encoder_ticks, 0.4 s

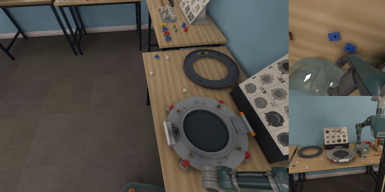R joints 46 57 -122 110 33 -84 11, 147 -381 857, -23 -94 -25, 7 24 -97, 68, tips 15 6 124, 24 88 125, 6 89 126, -10 40 66, -21 39 59. Torso joints 888. Base. Camera 123 5 1598, 57 7 -82, 13 -99 0
2567,2701,656,3304,2418,1090,2172,68,15,6,124,24,88,125,6,89,126,-10,40,66,-21,39,59,888,0,0,2048

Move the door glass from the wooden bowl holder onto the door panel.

2567,2700,652,3301,2427,1052,2172,70,15,5,124,23,88,125,6,93,125,-10,40,67,-21,39,59,888,0,0,2048
